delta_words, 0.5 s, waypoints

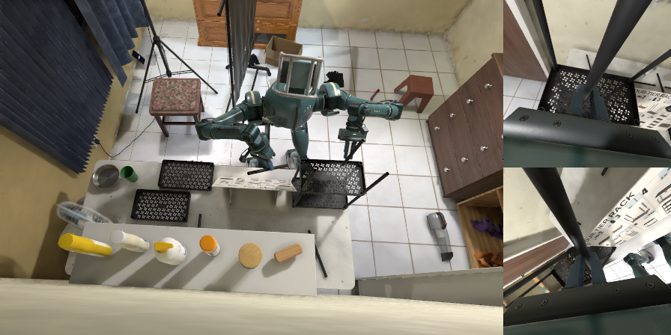R 102 1161 494, 42 84 -33, -67 54 52, 13. L 458 1149 544, -6 65 -76, -100 0 9, 13. Base. Camera 1582, 2 92 39, 100 -2 0

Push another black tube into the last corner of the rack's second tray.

R right 0 close 13 L right 0 close 13 B482584453
